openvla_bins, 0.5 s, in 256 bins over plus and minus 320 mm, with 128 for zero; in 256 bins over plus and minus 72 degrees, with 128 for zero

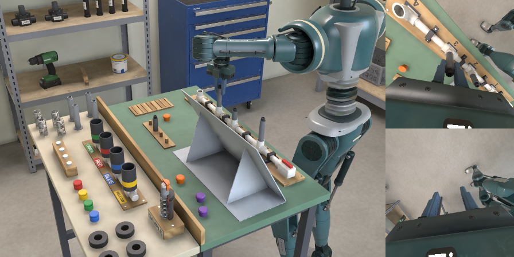R 642 -317 2151, 0 86 51, 46 46 -76, 50. L 115 -161 1912, -2 85 52, 85 28 -44, 20. Base. Camera 997, 1 -85 -52

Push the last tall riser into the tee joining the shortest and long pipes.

128 128 128 128 128 128 116 128 128 128 128 128 128 98 128 128 128
